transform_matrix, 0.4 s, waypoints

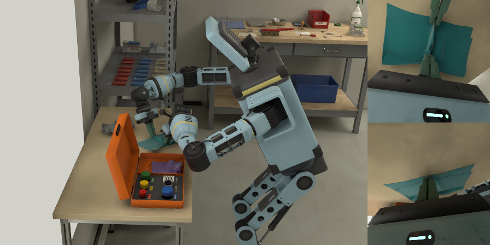R 562 -55 17, -34 32 -88, -71 -71 1, 2. L 491 11 17, 33 -32 -89, -70 -71 0, 2. Base. Camera 379 2057 1052, 1 -91 -41, -100 -3 3
right matrix: 0.621 -0.707 -0.339 0.562 -0.629 -0.707 0.322 -0.055 -0.467 0.014 -0.884 0.017; gripper: 0.002
left matrix: 0.630 -0.703 0.330 0.491 -0.624 -0.711 -0.323 0.011 0.462 -0.002 -0.887 0.017; gripper: 0.002
base: 0.000 0.000 0.000

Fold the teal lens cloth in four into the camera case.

right matrix: 0.625 -0.707 -0.330 0.562 -0.626 -0.707 0.330 -0.055 -0.466 0.000 -0.885 0.038
left matrix: 0.621 -0.710 0.332 0.490 -0.634 -0.704 -0.320 0.010 0.461 -0.011 -0.887 0.038; gripper: 0.000
